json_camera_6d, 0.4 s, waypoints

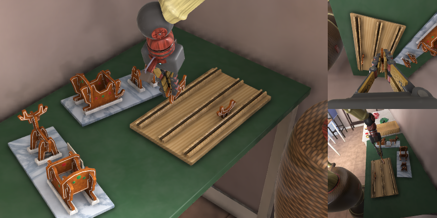R 19 -55 1412, 14 50 85, -90 -31 32, 6. Camera 997, 4 -78 -63
{"arm": {"position": [0.019, -0.055, 1.412], "rotation": [-0.423, 0.808, -0.411, -0.896, -0.305, 0.322], "gripper": 0.006}}

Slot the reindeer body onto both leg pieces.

{"arm": {"position": [0.010, -0.083, 1.444], "rotation": [-0.016, 0.881, -0.472, -0.999, -0.027, -0.017], "gripper": 0.007}}
